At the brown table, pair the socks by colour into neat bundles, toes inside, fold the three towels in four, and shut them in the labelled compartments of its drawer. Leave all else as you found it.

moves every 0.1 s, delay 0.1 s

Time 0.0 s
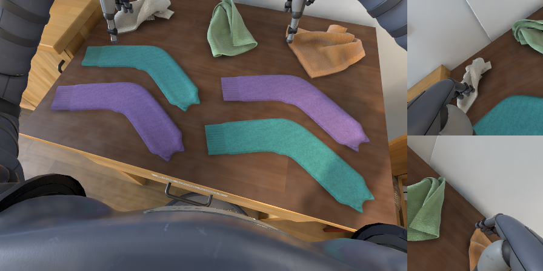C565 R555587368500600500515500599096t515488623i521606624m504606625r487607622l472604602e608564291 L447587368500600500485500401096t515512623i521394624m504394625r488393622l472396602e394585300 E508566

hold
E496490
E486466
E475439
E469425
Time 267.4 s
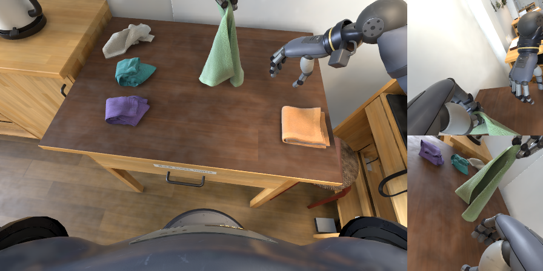C562 R557605349500600500424501565050t515514624i521579625m504579625r488580622l473582610e622579275 L514567371535594505418533454000t516461625i523447626m504450624r488453622l473451609e414524311 E500562

L485482494496492513500
L484483495496491513500
L484484495497490512500
L486486495498490510500
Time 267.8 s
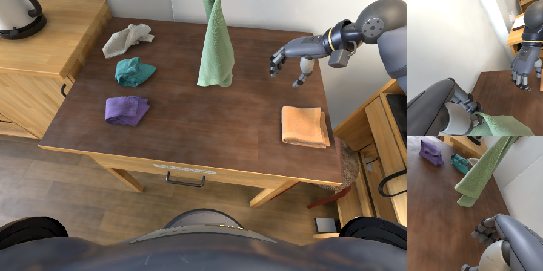C562 R557605349500600500424501565050t515514624i521579625m504579625r488580622l473582610e622579275 L506559369514599502419513442000t516461625i523448626m504450624r488453622l473451609e418508305 E500562

L488488496498491508500
L491491498498493506500e509483489
L493495499499495504500e507487492
L497498499500497502500e503494496
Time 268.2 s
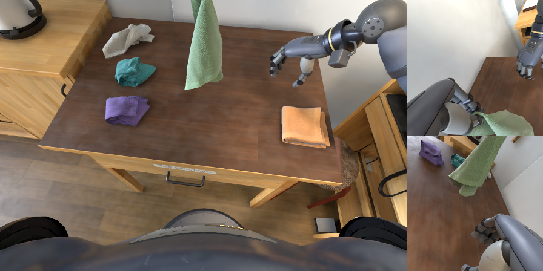C562 R557605349500600500424501565050t515514624i521579625m504579625r488580622l473582610e622579275 L500554367501600500428501431000t516461625i523448626m504450624r488453622l473451609e422497299 E500562

L499499499500499501500
hold
hold
hold
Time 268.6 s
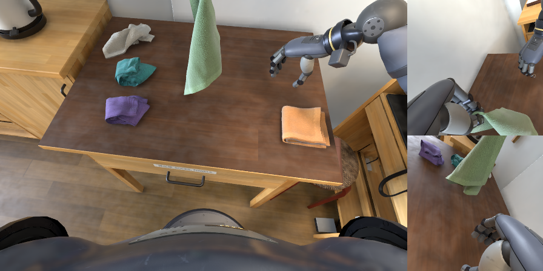C562 R557605349500600500424501565050t515514624i521579625m504579625r488580622l473582610e622579275 L499553367500600500429500429000t516461625i523448626m504450624r488453622l473451609e422497298 E500562

hold
L500500500
hold
hold
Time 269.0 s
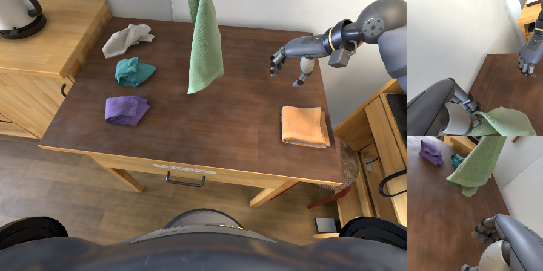C562 R557604349500600500424500565050t515514624i521579625m504579625r488580622l473582610e622579275 L499553367500600500429500429000t516461625i523448626m504450624r488453622l473451609e422497298 E500562

hold
hold
hold
hold
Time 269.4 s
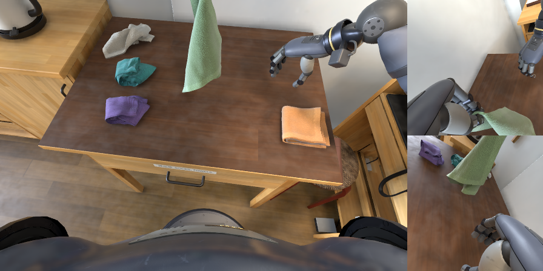C562 R557604349500600500424500565050t515514624i521579625m504579625r488580622l473582610e622579275 L499553367500600500429500429000t516461625i523448626m504450624r488453622l473451609e422497298 E500562

hold
hold
hold
hold
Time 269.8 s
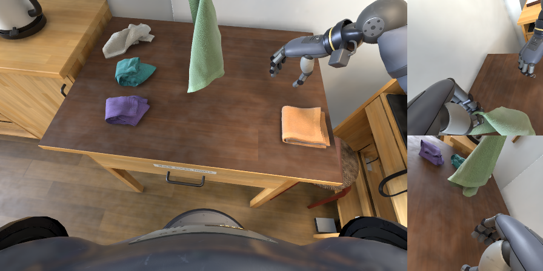C562 R557605349500600500424500565050t515514624i521579625m504579625r488580622l473582610e622579275 L499553367500600500429500429000t516461625i523448626m504450624r488453622l473451609e422497298 E500562

hold
hold
hold
hold
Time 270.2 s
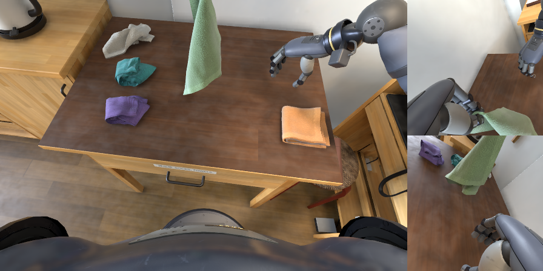C562 R557605349500600500424500565050t515514624i521579625m504579625r488580622l473582610e622579275 L499553367500600500429500429000t516461625i523448626m504450624r488453622l473451609e422497298 E500562

hold
hold
hold
hold
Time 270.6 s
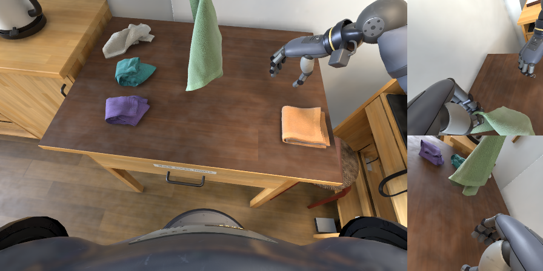C562 R557604349500600500424500565050t515514624i521579625m504579625r488580622l473582610e622579275 L499553367500600500429500429000t516461625i523448626m504450624r488453622l473451609e422497298 E500562

hold
hold
hold
hold
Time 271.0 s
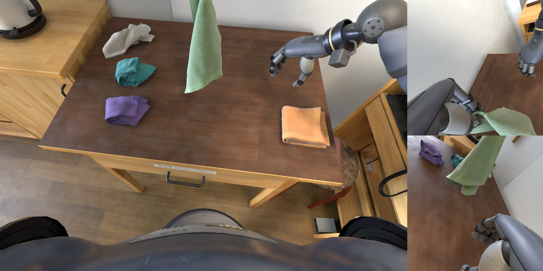C562 R557605349500600500424500565050t515514624i521579625m504579625r488580622l473582610e622579275 L499553367500600500429500429000t516461625i523448626m504450624r488453622l473451609e422497298 E500562

hold
hold
hold
hold
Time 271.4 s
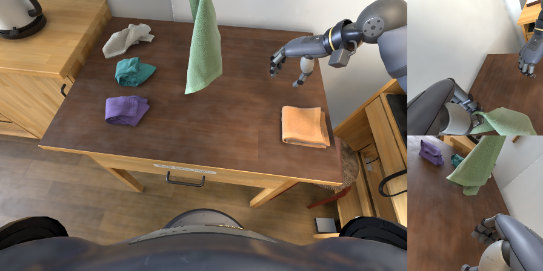C562 R557605349500600500424500565050t515514624i521579625m504579625r488580622l473582610e622579275 L499553367500600500429500429000t516461625i523448626m504450624r488453622l473451609e422497298 E500562

hold
hold
hold
hold
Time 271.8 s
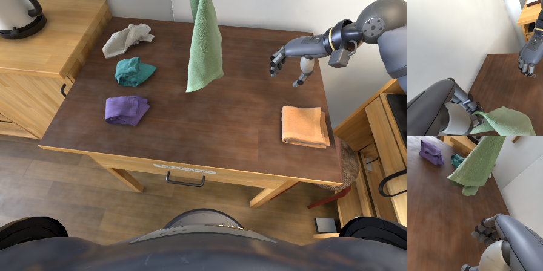C562 R557605349500600500424500565050t515514624i521579625m504579625r488580622l473582610e622579275 L499553367500600500429500429000t516461625i523448626m504450624r488453622l473451609e422497298 E500562

hold
hold
hold
hold
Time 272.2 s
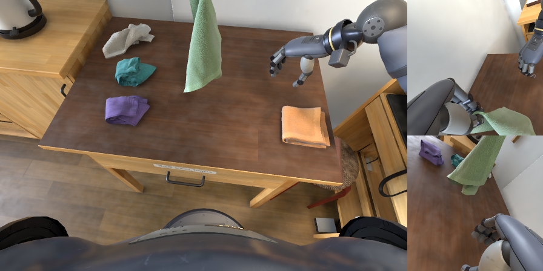C562 R557605349500600500424500565050t515514624i521579625m504579625r488580622l473582610e622579275 L499553367500600500429500429000t516461625i523448626m504450624r488453622l473451609e422497298 E500562

hold
hold
hold
hold
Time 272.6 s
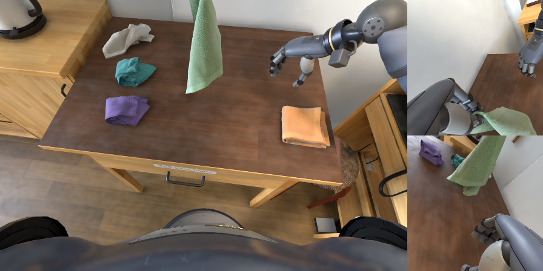C562 R557605349500600500424500565050t515514624i521579625m504579625r488580622l473582610e622579275 L499553367500600500429500429000t516461625i523448626m504450624r488453622l473451609e422497298 E500562

hold
hold
hold
hold
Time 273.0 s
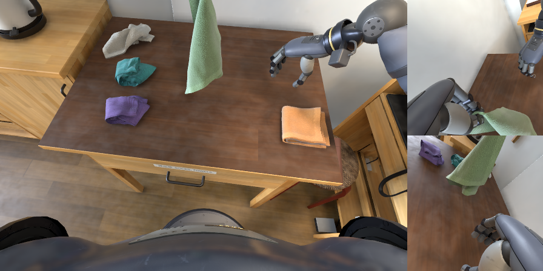C562 R557604349500600500424500565050t515514624i521579625m504579625r488580622l473582610e622579275 L499553367500600500429500429000t516461625i523448626m504450624r488453622l473451609e422497298 E500562

hold
hold
hold
hold
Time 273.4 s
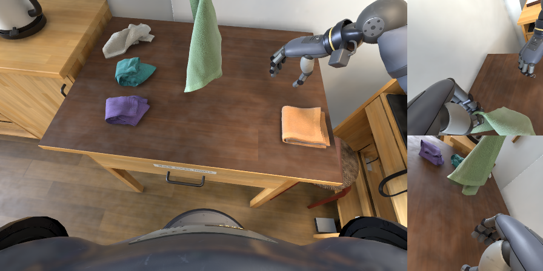C562 R557605349500600500424500565050t515514624i521579625m504579625r488580622l473582610e622579275 L499553367500600500429500429000t516461625i523448626m504450624r488453622l473451609e422497298 E500562

hold
hold
hold
hold
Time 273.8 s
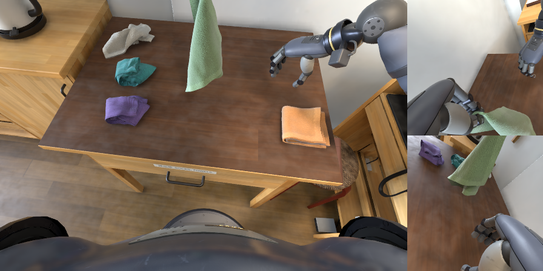C562 R557605349500600500424500565050t515514624i521579625m504579625r488580622l473582610e622579275 L499553367500600500429500429000t516461625i523448626m504450624r488453622l473451609e422497298 E500562

hold
hold
hold
hold
